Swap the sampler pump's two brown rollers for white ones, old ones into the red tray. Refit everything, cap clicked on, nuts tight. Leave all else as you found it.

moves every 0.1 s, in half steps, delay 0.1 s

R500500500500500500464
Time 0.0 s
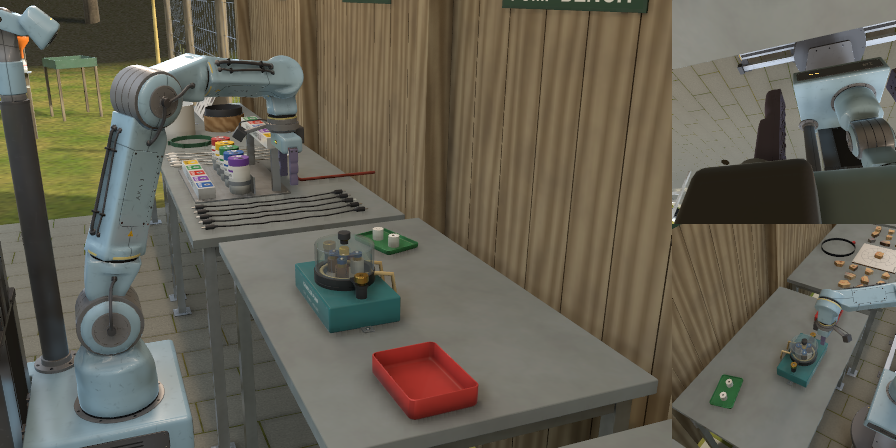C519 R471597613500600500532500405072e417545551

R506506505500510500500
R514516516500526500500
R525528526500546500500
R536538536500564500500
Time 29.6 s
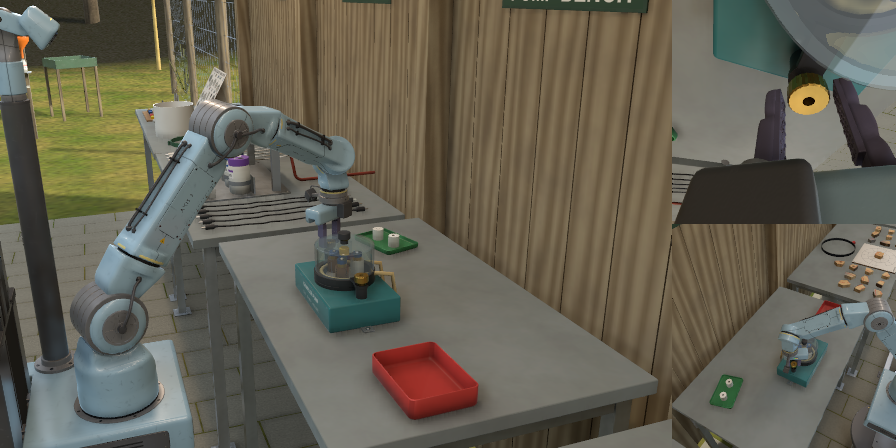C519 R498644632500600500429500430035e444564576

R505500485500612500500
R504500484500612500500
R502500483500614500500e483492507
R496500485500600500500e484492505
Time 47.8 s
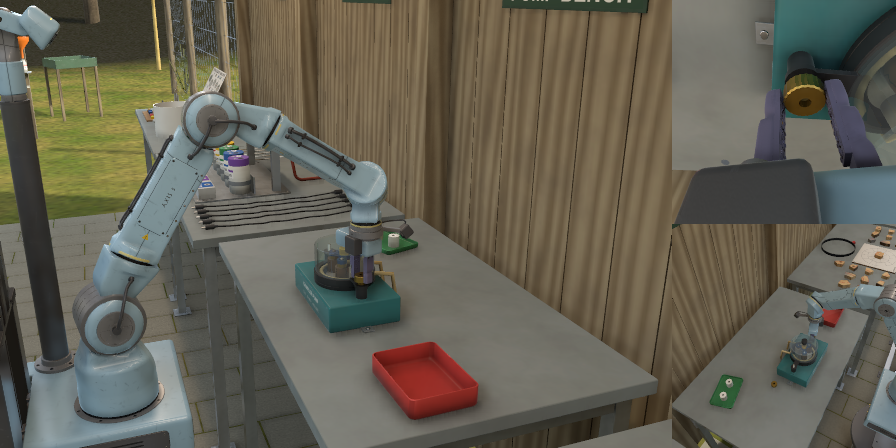C519 R514645576500600500440500580029e442556560

hold
hold
hold
hold
R504500500500468500500
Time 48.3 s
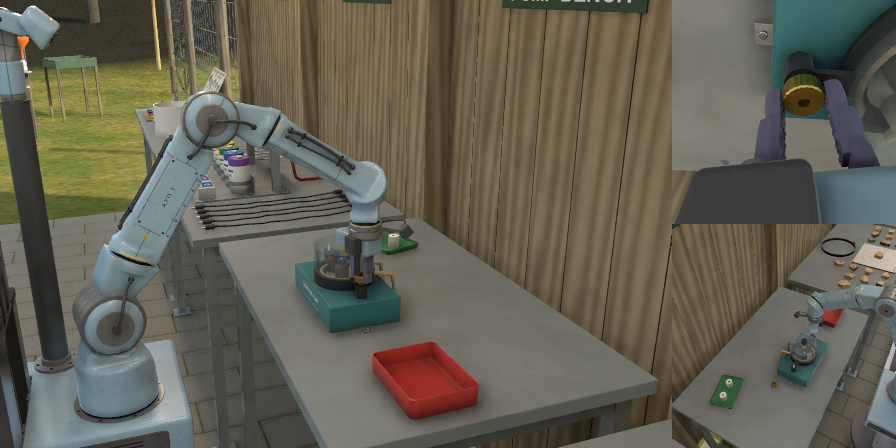C519 R514645576500600500441500580028e442556560

R507498504500434500500
R507498508500408500500e514502476
R506498510500394500500
R504500511500386500500
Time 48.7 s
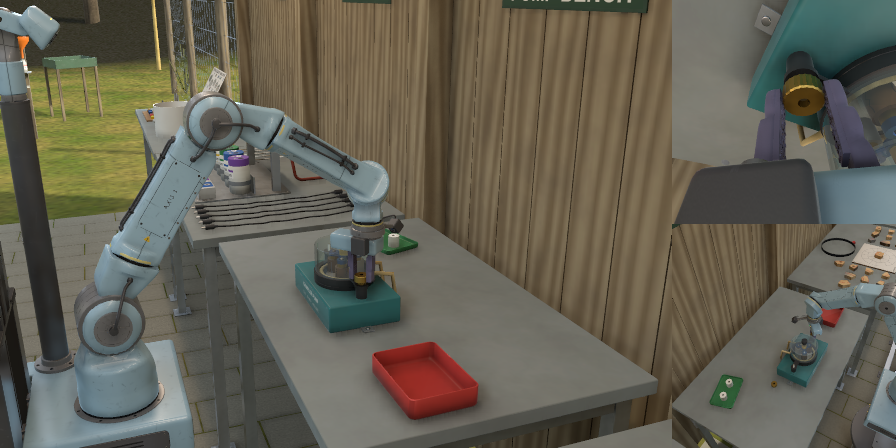C519 R515645578500600500408500540028e444557558

R501500512500388500500
R499500511500386500500
R496500512500386500500
R493500510500388500500
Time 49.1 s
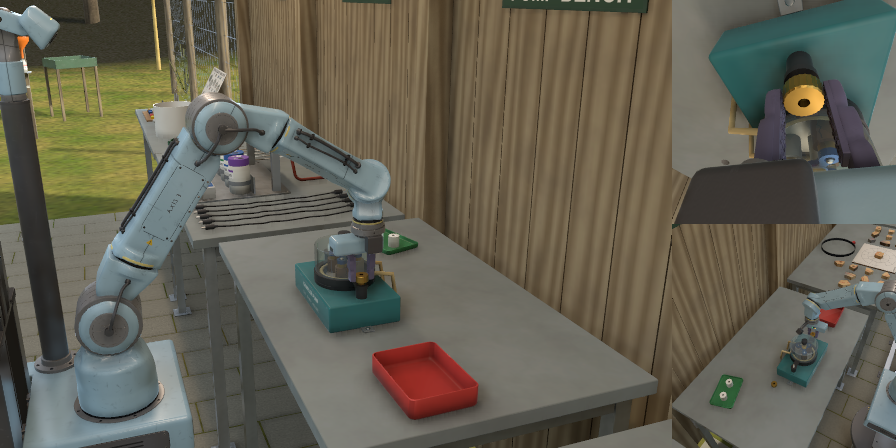C519 R515645580500600500409500458028e446557553

R492500507500386500500
R490500506500386500500e507500472
R489500504500388500500e505500471
R488500501500388500500e503500472
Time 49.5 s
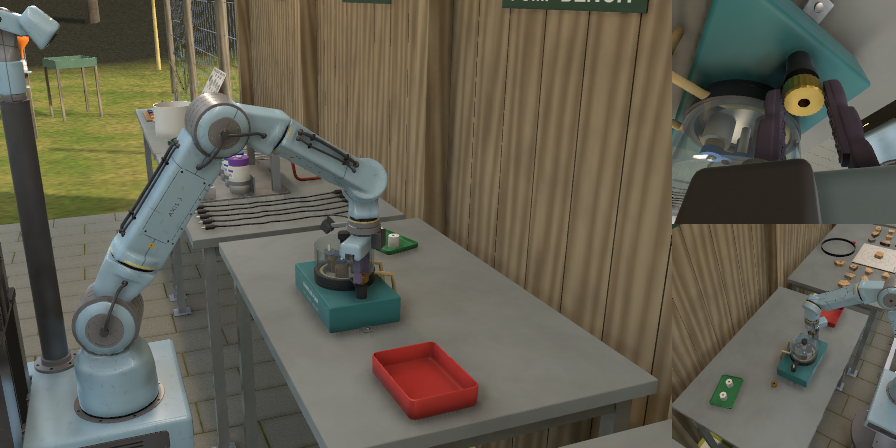C519 R513645582500600500471500404028e447557549

R487500498500388500500e502498474
R489500495500386500500e502498474
R490500493500392500500e503500472
R491500491500392500500e504500470
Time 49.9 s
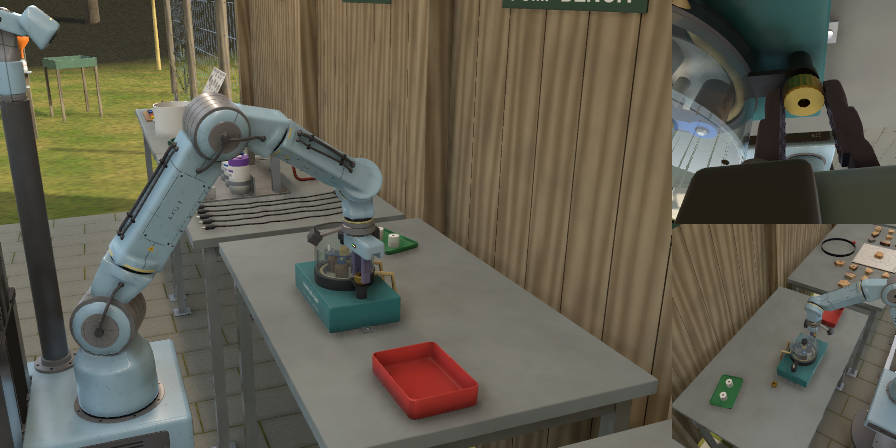C519 R510645582500600500552500414028e448557543

R492500489500392500500e504502470
R495500488500392500500e505504471
R497502487500392500500e508506470
R500502487500392500500e509506469
